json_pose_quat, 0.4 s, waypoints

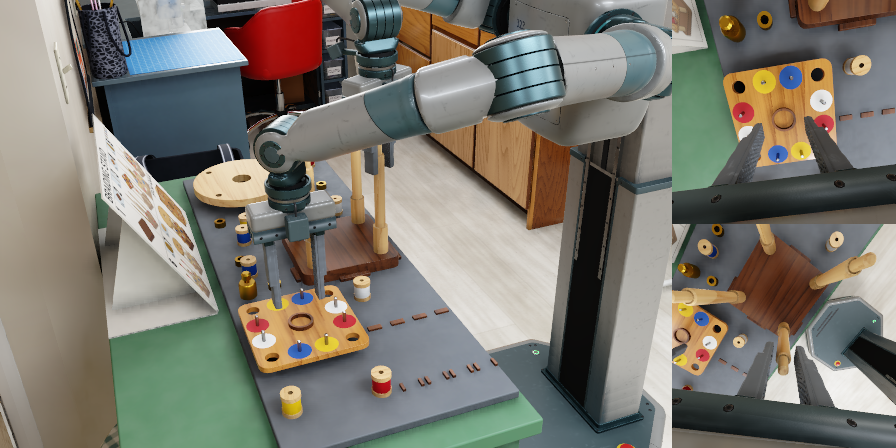R 496 93 222, 0 0 -100, -90 -44 0, 31. L 704 261 99, 0 0 -100, -100 0 0, 60. Base. Camera 917 1204 749, -25 -84 -48, -95 31 -5
{"right": {"position": [0.496, 0.093, 0.222], "rotation": [0.000, 0.849, -0.528, 0.001], "gripper": 0.031}, "left": {"position": [0.704, 0.261, 0.099], "rotation": [0.000, -0.707, 0.707, 0.002], "gripper": 0.060}, "base": [0.000, 0.000, 0.000]}

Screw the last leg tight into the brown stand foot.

{"right": {"position": [0.497, 0.093, 0.223], "rotation": [0.001, 0.980, -0.199, 0.000]}}
